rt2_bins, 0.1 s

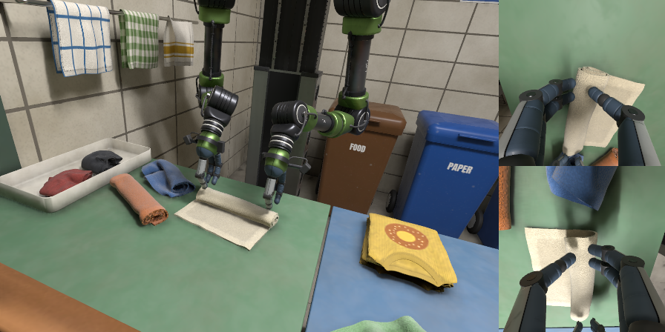R 362 -85 868, 2 0 -100, -100 0 -2, 18, tips 0 -18 146, 12 17 146, -12 17 147. L 370 116 866, 2 0 -100, 100 0 2, 18, tips 0 18 145, 12 -17 146, -12 -17 146. Base. Camera 1011 264 1273, -86 -29 -43, -36 93 8

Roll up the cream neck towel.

0 125 128 127 127 123 128 198 128 121 128 128 134 128 128 135 128 127 128 127 127 123 128 198 128 135 128 128 122 128 128 121 128 128 128 128
